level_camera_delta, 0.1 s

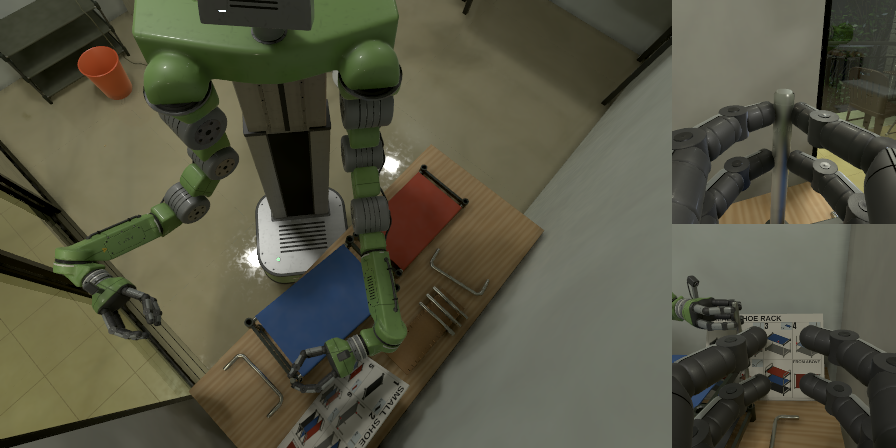R -408 907 80, 79 0 -62, -62 0 -79, 20, tips 18 -18 147, 18 18 147, -18 18 147, -18 -18 147. L -66 974 -33, -91 -1 -42, -42 1 91, 7, tips 18 10 147, 18 -12 146, -18 -13 147, -18 9 146. Base. Camera 1303, 3 94 35, 100 -3 0

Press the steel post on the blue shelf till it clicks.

R500500500500500500501t500500499i500500500m500500500r500500500 L500501500501500500493t500481490i500528485m500526487r500479489 B500500500
